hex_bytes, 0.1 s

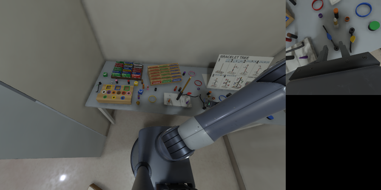R 515 651 338, 18 80 58, 96 0 -29, 39. Base. Camera 742, 0 84 54, 100 0 0

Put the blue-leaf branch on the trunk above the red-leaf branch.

7B6803860800800800A61800800800
